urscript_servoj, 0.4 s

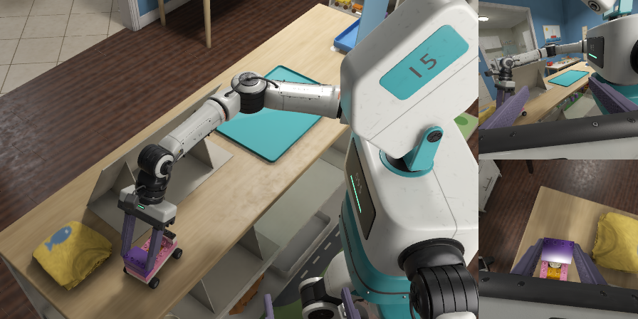R joints 90 17 -93 65 -84 61 -9, 629 -9 93, 25 37 -90, 83 -55 0, 63. L joints -7 46 39 123 -38 89 -47, 279 224 303, 5 -100 -7, -100 -5 0, 128. Torso joints 331. Base. Camera 422 625 1099, -4 -68 -73, -100 5 0
servoj([1.5785, 0.3000, -1.6270, 1.1427, -1.4720, 1.0709, -0.1636]) # right
rq_move(130) # right
servoj([-0.1265, 0.7957, 0.6840, 2.1519, -0.6579, 1.5600, -0.8260]) # left
rq_move(0) # left
set_torso([0.331])
set_base([0.000, 0.000, 0.0000])

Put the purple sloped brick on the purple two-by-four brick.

servoj([1.5526, 0.2804, -1.6448, 1.1124, -1.4773, 1.0755, -0.1741]) # right
rq_move(150) # right
servoj([-0.1199, 0.8016, 0.6742, 2.1458, -0.6591, 1.5560, -0.8263]) # left
set_torso([0.330])
set_base([0.000, 0.000, 0.0002])
